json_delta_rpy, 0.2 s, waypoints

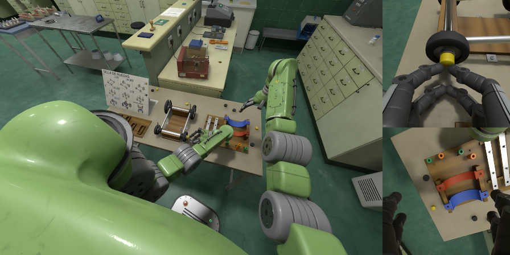R 657 -36 270, 0 0 -100, 8 100 0, 126, tips 18 -74 147, 18 74 147, -18 74 147, -18 -74 147. L 468 246 34, -20 75 -64, 97 26 1, 5, tips 17 10 147, 18 -12 147, -18 -6 145, -18 6 145. Base. Head 30 55. Camera 97 36 798, 49 29 -83, 50 -86 0

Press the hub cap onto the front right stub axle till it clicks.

{"right": {"position": {"x": 0.1, "y": -0.2, "z": 0.1}, "ring": {"ring_x": 0.0, "ring_y": 0.1, "ring_z": 0.0}}, "left": {"position": {"x": -1.1, "y": 2.5, "z": -1.1}, "rotation": {"roll": -0.1, "pitch": 0.0, "yaw": 0.0}, "grip": 0.00, "thumb": {"thumb_x": 1.0, "thumb_y": -11.5, "thumb_z": -5.0}, "index": {"index_x": 0.0, "index_y": 16.5, "index_z": -7.5}, "middle": {"middle_x": 0.0, "middle_y": 12.5, "middle_z": -6.0}, "ring": {"ring_x": 0.0, "ring_y": -12.5, "ring_z": -6.0}}, "base": {"forward": 0.0, "left": -0.3, "turn_left": 0.0}}
